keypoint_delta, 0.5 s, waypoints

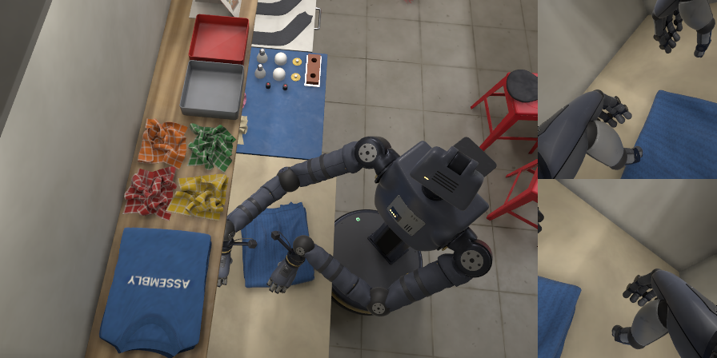R -137 1690 342, 0 100 0, -22 0 -98, 47, tips 15 16 124, 21 78 125, 4 78 125, -13 78 121, -28 80 109. L 52 1690 327, -8 100 5, 56 0 83, 47, tips 15 -16 124, 21 -77 125, 4 -78 125, -13 -78 122, -27 -80 109. Base. Camera 1784, 1 92 39, 100 -1 0

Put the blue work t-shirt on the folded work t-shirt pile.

R498500502502501503500501495t500500500i500500500m500500500r500500500l500500500 L498500501504501504498501497t500500500i500500500m500500500r500500500l500499500 B400497541
